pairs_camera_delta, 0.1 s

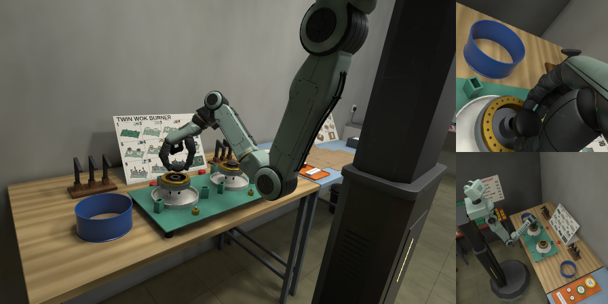R -179 49 925, -10 95 31, -98 -4 -21, 38, tips 20 27 148, 30 84 150, 8 84 149, -13 51 67. Base. Camera 503, 10 -95 -30

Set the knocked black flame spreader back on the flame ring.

position x=-4 y=+3 z=-10 rotation rx=-0.5 ry=-1.1 rz=+0.0 grip=-15 thumb thumb_x=+1 thumb_y=+15 thumb_z=-3 index index_x=-1 index_y=-8 index_z=-1 middle middle_x=+0 middle_y=-7 middle_z=-2 ring ring_x=+0 ring_y=+0 ring_z=+0 | base forward=+0 left=+0 turn_left=+0.0
